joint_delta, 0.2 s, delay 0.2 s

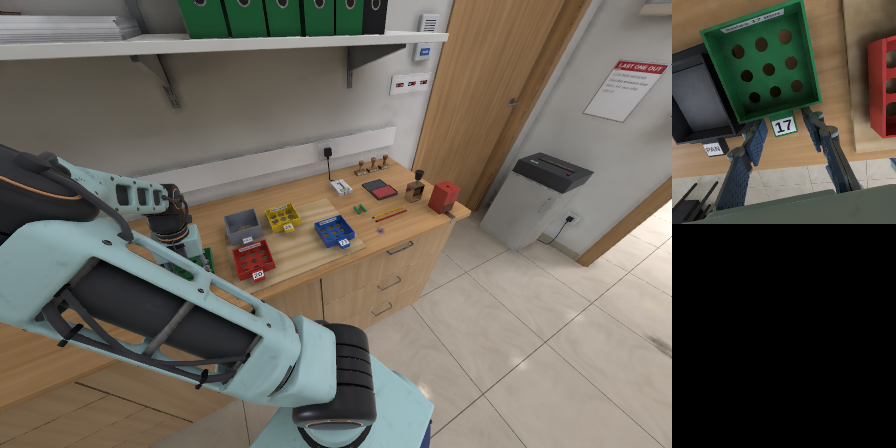R joints -39 38 -52 106 47 56 -11, 520 35 41, 6 13 -99, -40 -90 -14, 56. Torso joints 335. Base. Camera -28 70 598, 46 -58 -67, -78 -62 0

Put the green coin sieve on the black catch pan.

R503503505501505494495500 B500500500
